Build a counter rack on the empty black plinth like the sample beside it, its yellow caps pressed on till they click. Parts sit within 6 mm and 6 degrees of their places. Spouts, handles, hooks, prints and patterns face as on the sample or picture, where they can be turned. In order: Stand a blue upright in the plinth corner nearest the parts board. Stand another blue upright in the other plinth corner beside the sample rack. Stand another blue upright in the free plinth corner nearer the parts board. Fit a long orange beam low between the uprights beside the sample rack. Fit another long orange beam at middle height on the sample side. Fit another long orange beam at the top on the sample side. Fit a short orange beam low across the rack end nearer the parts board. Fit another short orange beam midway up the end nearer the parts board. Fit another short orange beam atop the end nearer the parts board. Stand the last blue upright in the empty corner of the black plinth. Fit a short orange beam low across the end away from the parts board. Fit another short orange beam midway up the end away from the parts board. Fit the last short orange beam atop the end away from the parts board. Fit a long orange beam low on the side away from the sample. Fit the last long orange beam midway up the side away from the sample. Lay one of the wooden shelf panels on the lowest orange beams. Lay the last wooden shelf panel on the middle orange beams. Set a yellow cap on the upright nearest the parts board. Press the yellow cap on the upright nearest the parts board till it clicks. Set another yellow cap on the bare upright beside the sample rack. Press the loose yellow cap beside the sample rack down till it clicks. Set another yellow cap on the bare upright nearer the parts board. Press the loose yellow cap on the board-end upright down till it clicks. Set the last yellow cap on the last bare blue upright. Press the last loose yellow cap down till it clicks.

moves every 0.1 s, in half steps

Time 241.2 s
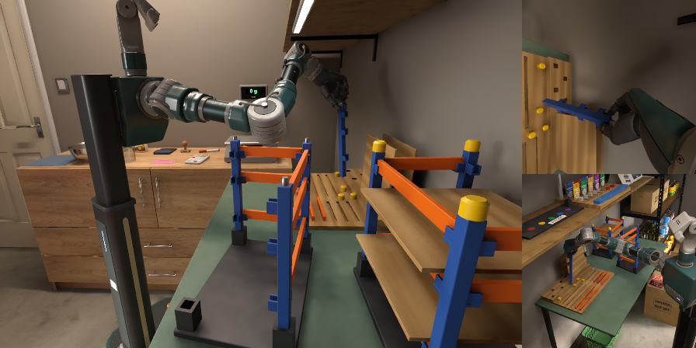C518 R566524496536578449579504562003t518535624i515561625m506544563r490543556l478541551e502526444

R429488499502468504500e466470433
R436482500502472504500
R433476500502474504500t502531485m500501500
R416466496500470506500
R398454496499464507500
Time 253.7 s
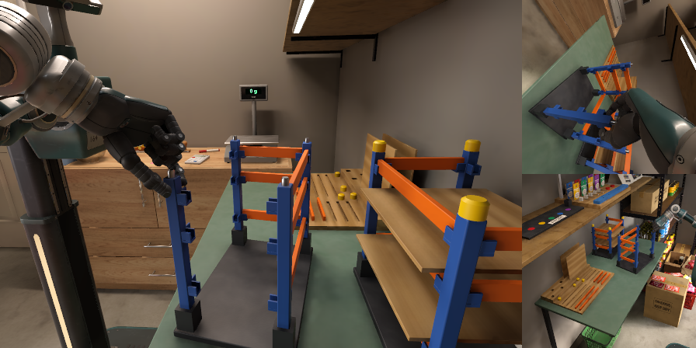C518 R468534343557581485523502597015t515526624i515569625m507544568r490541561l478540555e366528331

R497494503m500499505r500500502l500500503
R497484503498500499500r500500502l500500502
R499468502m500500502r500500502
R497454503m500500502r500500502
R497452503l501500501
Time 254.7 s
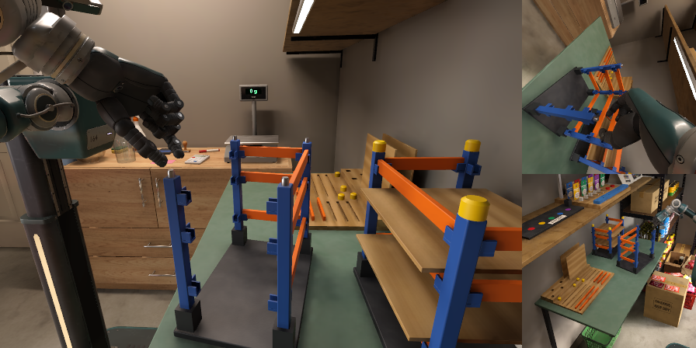C518 R468523343557580485523502597015t515526624i515568625m507543574r490540566l479539559e367519330

hold
Rt500499501i500502501
Rt500491502i500511502m499501512
Rt500478502i504524502m498512533
Rt500469499i504529499m497537546
Rt500472497i507525496m500554536
Ri506514496m502545516
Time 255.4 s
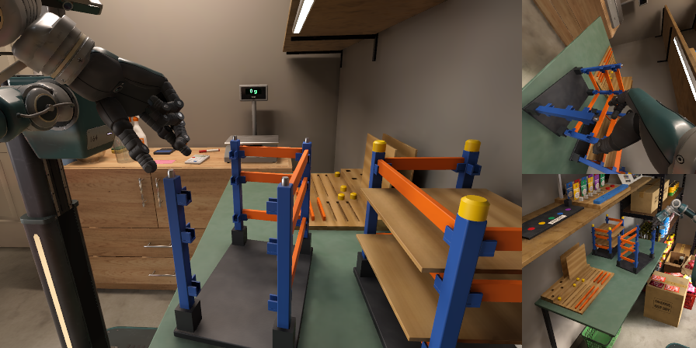C518 R468523343557580485523502597078t515495625i519600626m504577623r490540566l479539559e367519330

Rm502529502
Ri502504499
Rm500506500
hold
hold
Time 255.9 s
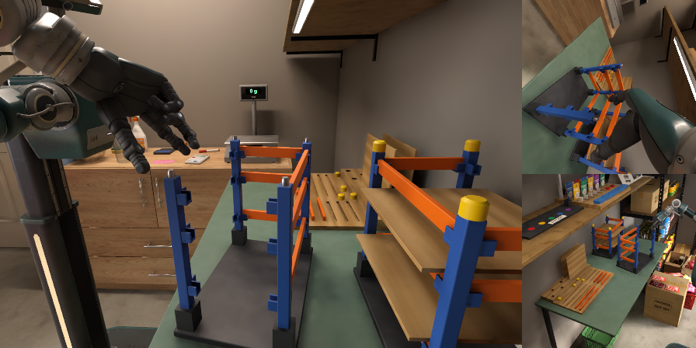C518 R468523343557580485523502597096t515488623i524605625m506606625r490540566l479539559e367519330

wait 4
R498496506501502498500
R498494506503502500500
R498490506503502500500e507510501
R498488506503502500500e510512501
R499486510504502498500e511520502
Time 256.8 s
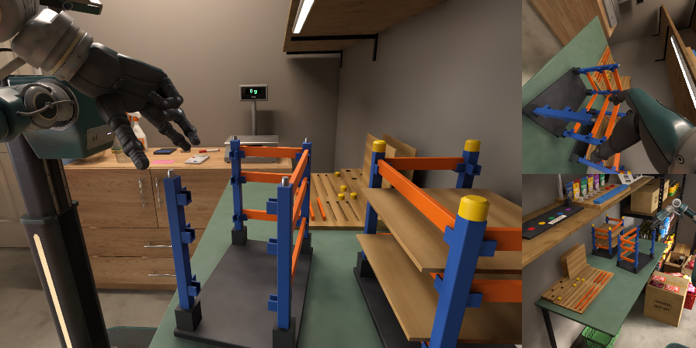C518 R468522344557581485524500597096t515488623i524605625m506606625r490540566l479539559e368521330

R499486513506502500500e514516502
R501482514506502500500e519518503
R503480518e521516503
R506474521504500498500e529516504
R506472524504500498500e529514504
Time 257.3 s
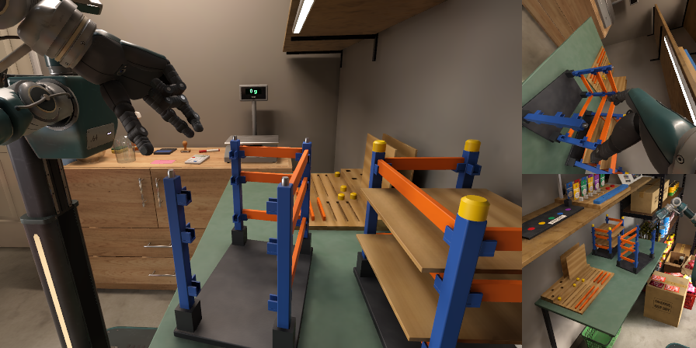C518 R469517347558581488525496597096t515488623i524605625m506606625r490540566l479539559e373524331

R507470525504500498500e533512505
R506468529e533508505
R508464531e536500505
R508462531500498497500e536496505
R507460532e533492505
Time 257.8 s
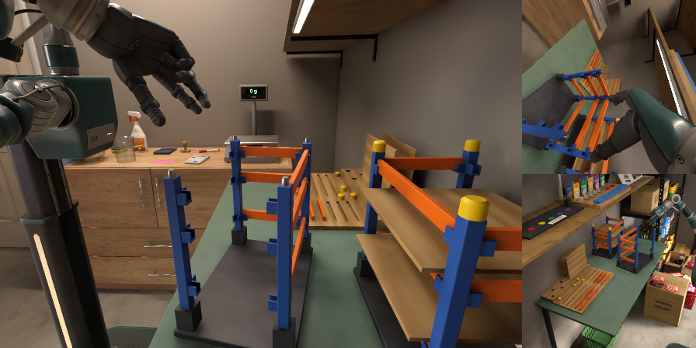C518 R472509354559580490525494597096t515488623i524605625m506606625r490540566l479539559e382525332

R505462531e534492506
R503462530498500499500e530486505
R503464527497500497500e527488505
R502466523497500497500e523484504
R500472521e516488503
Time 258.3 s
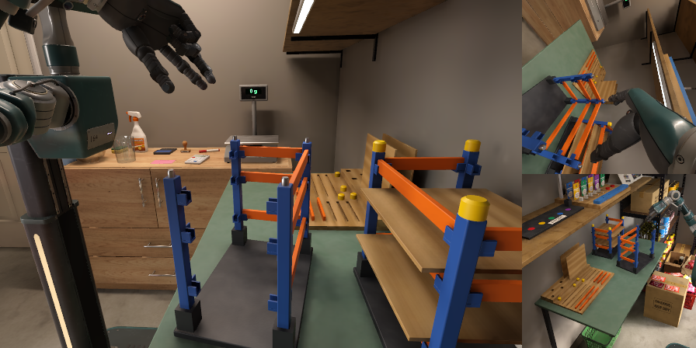C518 R473500360560579489524495597096t515488623i524605625m506606625r490540566l479539559e390522333

R498478517498500499500e511488502
R498482514496500499500e507488501
R498488509
hold
hold
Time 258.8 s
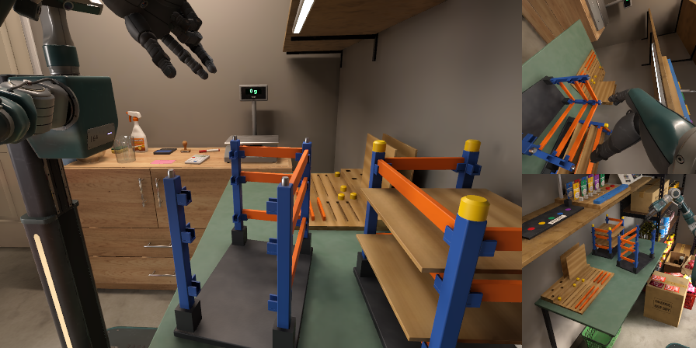C518 R473496363560579487524497597096t515488623i524605625m506606625r490540566l479539559e392519334

R505502512502502501500t500506502i500498501m500499500
R515506526500508503500t500512501i500492501m500493500
R530514547500514506500t500515501i500488501m500488500
R544522565502522507500t500511500i500489500m500488500
R554530581504528511500t500510500i500490500m500488500
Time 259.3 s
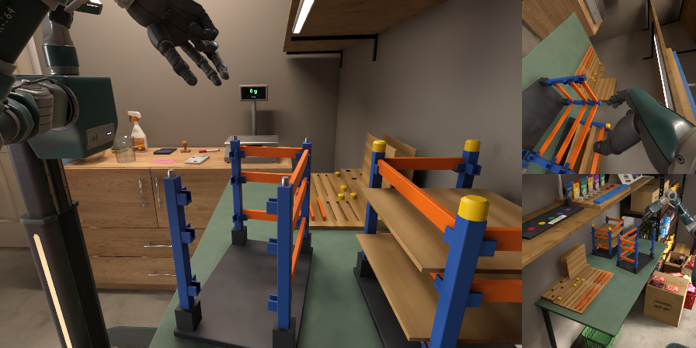C518 R479500370555582483534497594076t515503625i523593626m506595625r490540566l479539559e399520336

R560536589504532511500t500512500i500490500m500488500
R563542592504532511500t500513500i500490500m500488500
R562546591505532512500t500511500i500490500m500488500
R560550587506534511500t500509500i500489500m500488500
R558554585506534511500t500509500i500488500m500488500
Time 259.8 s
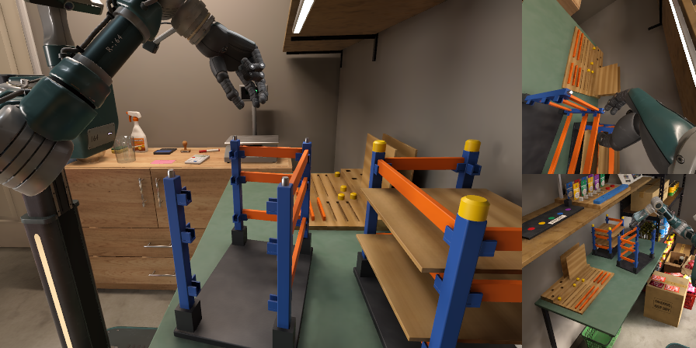C518 R496512392538588472560499580041t515520625i523577626m506576625r490540566l479539559e418522348

R558558585508534509500t500509500i500487500m500488500
R557558587508534509500t500511500m500489500
R556560585509534508500t500504500i500493500m500494500
R554558584508534507500t500505500m500496500
R554560584508534507500t501508497i500493498m500495498r500500499
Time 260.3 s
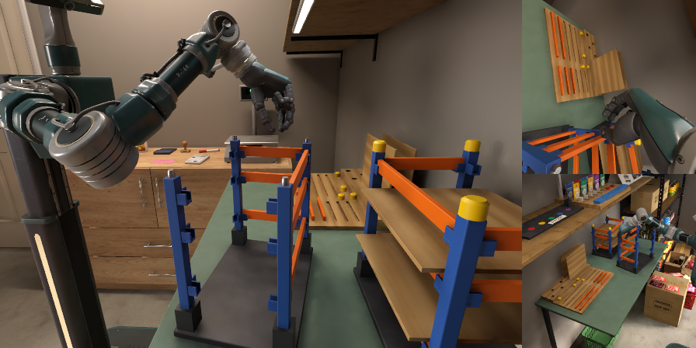C518 R510527413521593469582501558016t515530625i524562626m506562626r490540566l479539559e434526365

R554558587508534507500t500502500i500499500m500499500r500501500
R554560587508534507500r500500501
R554562584509534505500r500500501
R554566578510534504500t500499500
R552570574513534503500
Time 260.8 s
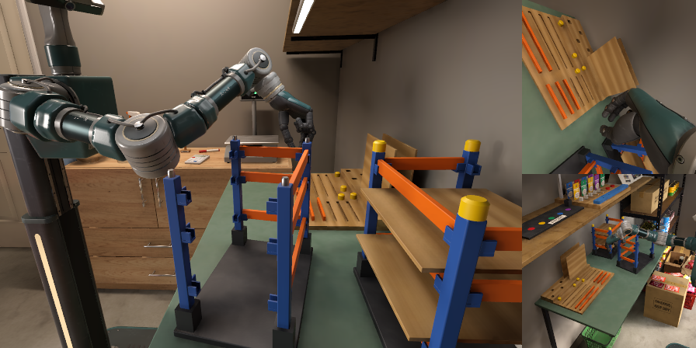C518 R525544435506596471595503530013t515533625i524561626m506561626r490540566l479539559e446530387

R551576566516532503500e520514578
R551582557517528502500
R550588546520526499500
R547594538524524497500
R543596527522522496500
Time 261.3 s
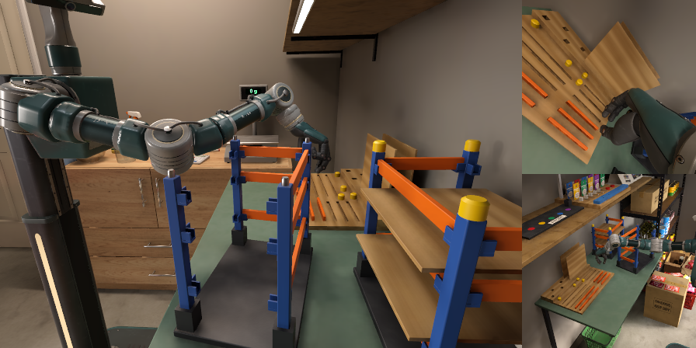C518 R538566449499599486600502505013t515533624i524561626m506561626r490540566l479539559e449535405

R537596519521518494500
R527588515515514495500
R518576510511510496500
R509552505
R502534501504502498500
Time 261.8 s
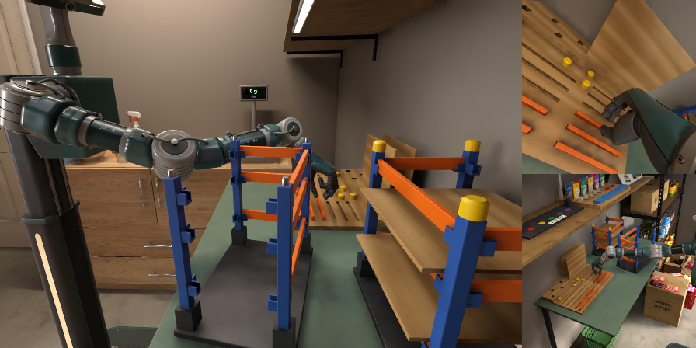C518 R544586453500600498600499494013t515533624i524561626m506561626r490540566l479539559e447542414

R499514502
R497504500
hold
hold
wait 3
R497504503
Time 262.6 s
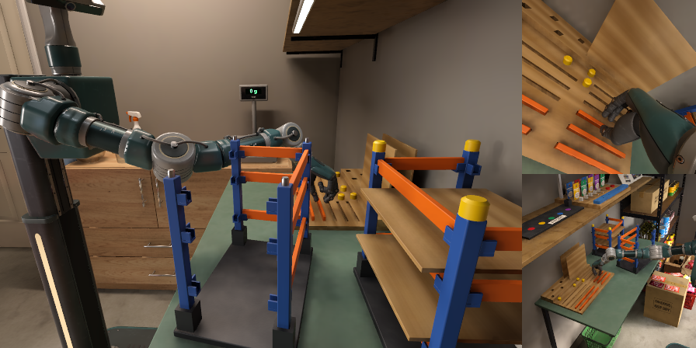C518 R545589453501600499600499494013t515533624i524561626m506561626r490540566l479539559e447543414

R497512503
R496522502
R496526502
R496522502
R497514503
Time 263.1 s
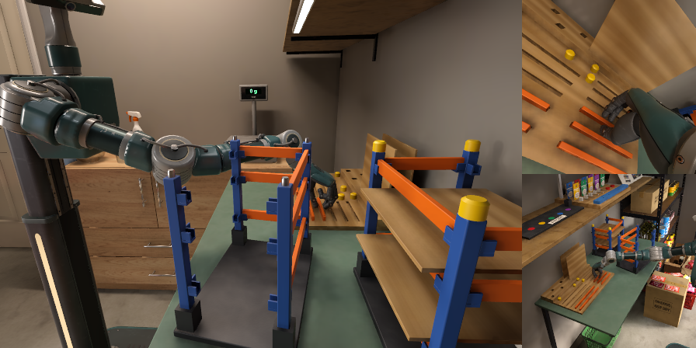C518 R545594453501600499600499494013t515533624i524561626m506561626r490540566l479539559e446545415

hold
hold
hold
Rt500505500i500493500m500495500
hold
Rt500505500i500492499m500494500
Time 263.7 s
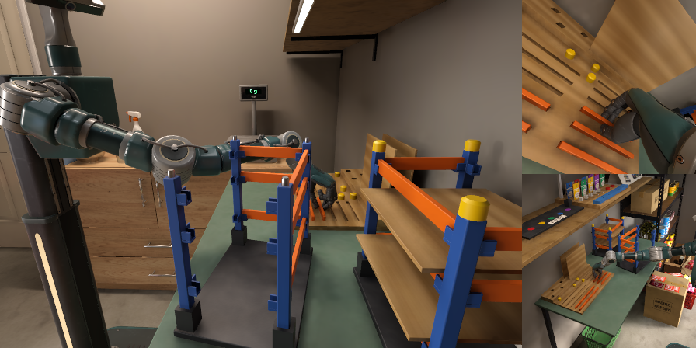C518 R545595453501600499600499494006t515535625i524557626m506557626r490540566l479539559e446545415

Rt500501500i500497499m500494500
Rt500505499i499496499m500498499
Rt501513496i498493498m500496497r500500498l500500499
Rt502520492i498490496m500493495r500500497l500500497
Rt502522491i498488495m499491495r500500497
